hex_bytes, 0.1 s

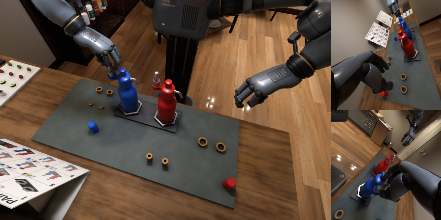R -189 413 471, 1 100 0, 96 -1 -29, 29, tips 17 25 124, 26 71 124, 6 69 125, -13 41 61. L 270 396 308, 0 100 0, 97 0 25, 38, tips 17 -20 123, 26 -74 125, 6 -74 125, -13 -40 67. Base. Camera 704, 3 83 55, 100 -4 0

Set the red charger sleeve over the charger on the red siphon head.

800800800800800800AFE8008008008008008008008008008008008008008008008008008009C3800800800800800800800800800800800800800800800
